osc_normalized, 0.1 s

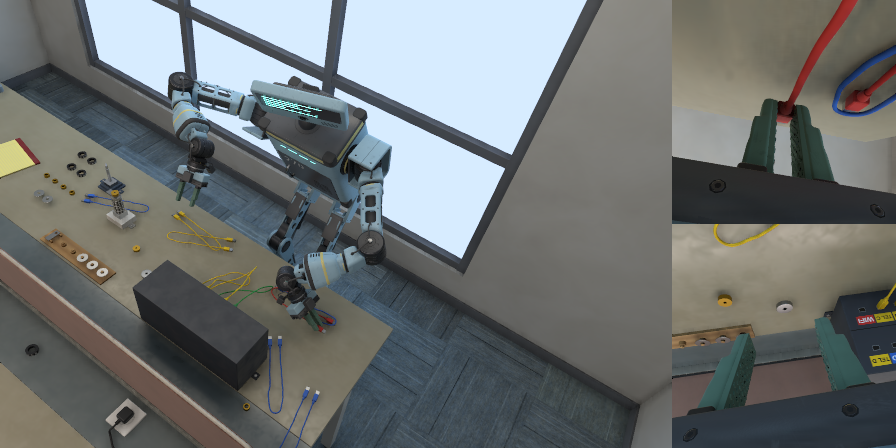R 515 -254 196, 59 10 -80, -16 99 0, 50. L 558 405 40, 2 72 -70, -100 3 0, 13. Base. Camera 1410 833 1568, -62 -31 -72, -56 82 12

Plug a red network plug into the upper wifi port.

[0.035, -0.013, 0.012, -0.004, 0.059, -0.042, 0.10, 0.002, -0.001, 0.135, 0.006, -0.003, -0.037, 1.00, 0.000, 0.000, 0.000]
